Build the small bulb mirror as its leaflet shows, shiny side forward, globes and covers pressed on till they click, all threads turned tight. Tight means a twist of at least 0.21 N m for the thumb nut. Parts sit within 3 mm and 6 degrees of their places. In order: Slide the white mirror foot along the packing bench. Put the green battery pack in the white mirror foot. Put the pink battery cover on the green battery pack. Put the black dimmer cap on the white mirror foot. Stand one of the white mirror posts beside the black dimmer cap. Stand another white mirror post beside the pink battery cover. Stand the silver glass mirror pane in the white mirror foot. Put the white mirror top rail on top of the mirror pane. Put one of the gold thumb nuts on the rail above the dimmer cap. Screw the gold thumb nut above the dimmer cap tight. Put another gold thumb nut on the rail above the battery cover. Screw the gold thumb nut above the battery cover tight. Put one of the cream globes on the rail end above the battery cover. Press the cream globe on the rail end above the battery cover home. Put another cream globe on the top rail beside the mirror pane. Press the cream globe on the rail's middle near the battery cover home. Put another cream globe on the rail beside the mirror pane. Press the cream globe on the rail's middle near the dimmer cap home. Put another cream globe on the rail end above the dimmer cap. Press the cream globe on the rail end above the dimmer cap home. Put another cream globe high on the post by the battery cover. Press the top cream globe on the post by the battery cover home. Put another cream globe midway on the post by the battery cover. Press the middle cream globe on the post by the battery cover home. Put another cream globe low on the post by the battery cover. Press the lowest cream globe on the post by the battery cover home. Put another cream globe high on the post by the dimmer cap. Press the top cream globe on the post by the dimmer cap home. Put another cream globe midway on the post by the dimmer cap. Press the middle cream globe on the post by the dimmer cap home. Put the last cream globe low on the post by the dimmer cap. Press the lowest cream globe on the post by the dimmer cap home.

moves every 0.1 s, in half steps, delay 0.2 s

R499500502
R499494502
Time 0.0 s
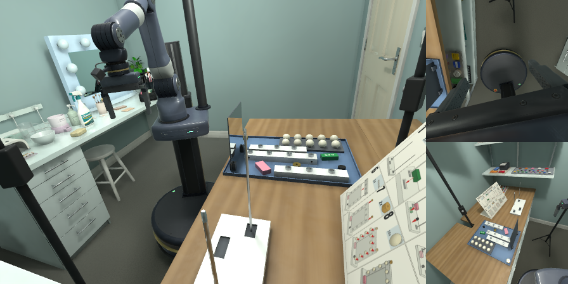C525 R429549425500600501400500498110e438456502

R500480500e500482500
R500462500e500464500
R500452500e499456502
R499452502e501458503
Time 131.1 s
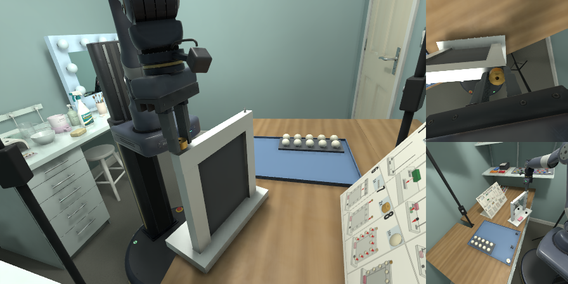C525 R482542343500600500445500416026e451453416

R501504502500608500500
R501504502500610500500
R501504502500610500500
R501504502499610498500
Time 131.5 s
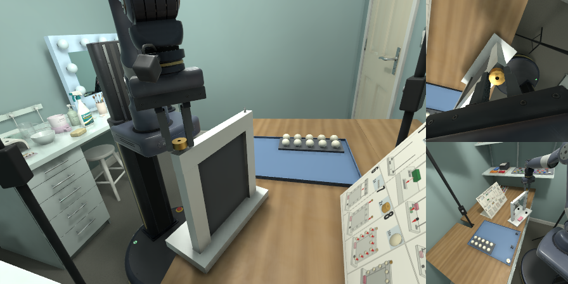C525 R481542343500600500401500484026e451453416

R501504502499608498500
R501504502500608500500
R501504502500610500500
R501504502499610498500
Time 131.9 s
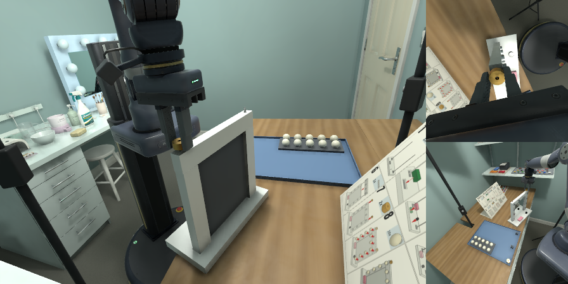C525 R481542343499600500421500561026e451453416

R501504502499608498500
R501504502499610498500
R501504502500610500500
R501504502500610500500
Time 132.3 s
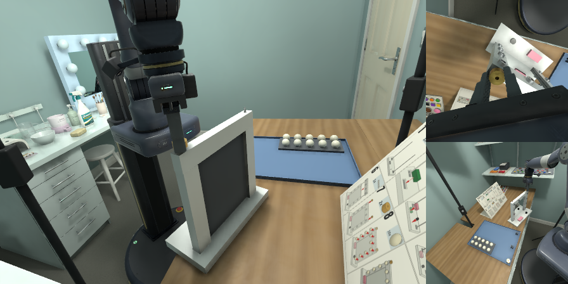C525 R481543343499600500491500600026e451453416

R501504502499608498500
R502504499499602498500
R500504500500562500500
R500504500500524500500
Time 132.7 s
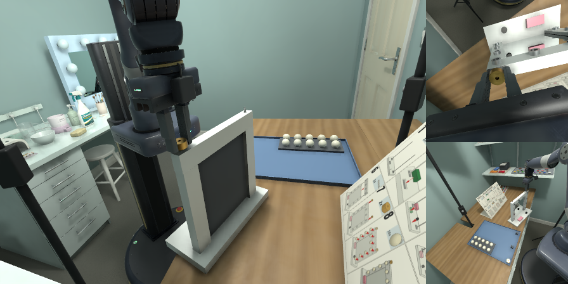C525 R481543343500600500567500575026e451453416

hold
hold
R500504500500500500510
R500504500500500500509
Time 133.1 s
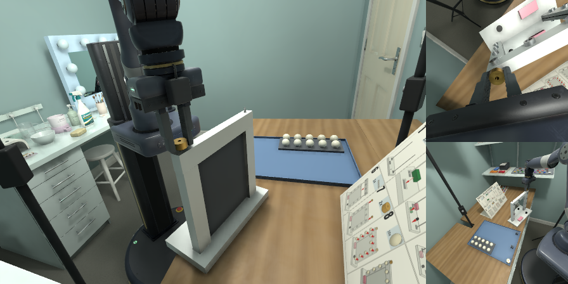C525 R481543343499600500579500561026e451453416

hold
hold
R499498503500494500500
R500498500500454500500
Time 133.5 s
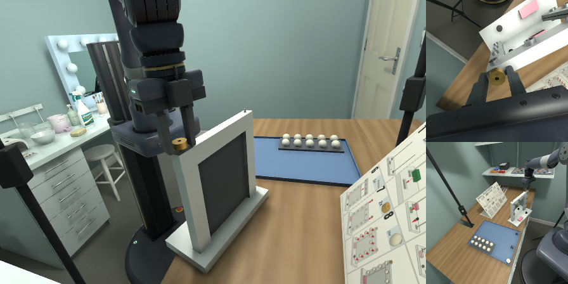C525 R481543343499600501579500561035e451454416

R500498500500410500500
R498500501500392500500
R498498501500388500500
R498498501500390500500
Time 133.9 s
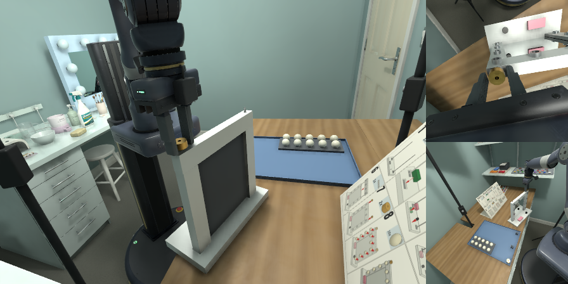C525 R482543343499600501545500590035e452454416

R498498501500390500500
R500500500500388500500
R500500500500388500500
R501500502500388500500
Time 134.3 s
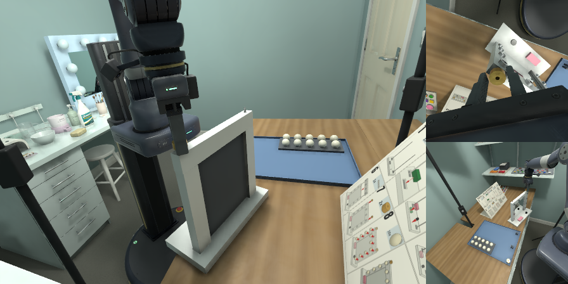C525 R481543343499600500463500593035e452453416

R499498503500388500500
R499498503500390500500
R498498501500388500500
R498498501500388500500
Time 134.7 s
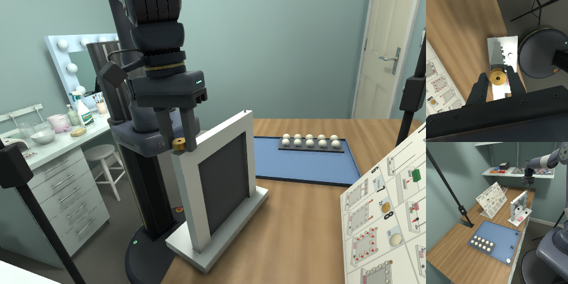C525 R482543343500600500406500533035e452453416

R498500501500386500500
R501500502500388500500
R501498502500388500500
R499498503500388500500
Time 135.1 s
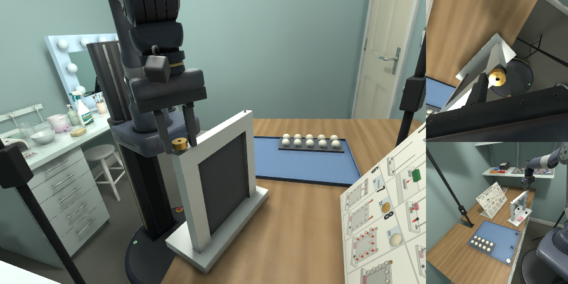C525 R482543343500600500413500451035e451453416

R499500503500390500500
R498500501500390500500
R498498501500388500500
R498498501498388501500
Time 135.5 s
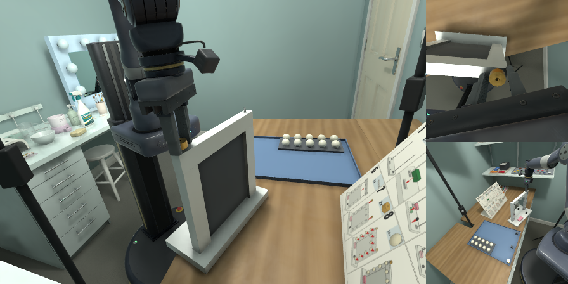C525 R482543343501600501479501402035e451453416

R498498501498390501500
R499498503500388500500
R499498503500396500500
R498500501500436500500
